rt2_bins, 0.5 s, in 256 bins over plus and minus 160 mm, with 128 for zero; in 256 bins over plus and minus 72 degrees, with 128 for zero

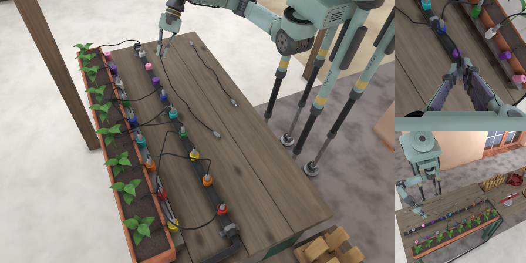R 698 -240 133, 51 36 -78, 79 -55 27, 11. Base. Camera 974 733 841, -26 -57 -78, -91 41 0

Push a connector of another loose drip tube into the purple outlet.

0 133 154 119 143 122 134 254 128 128 128
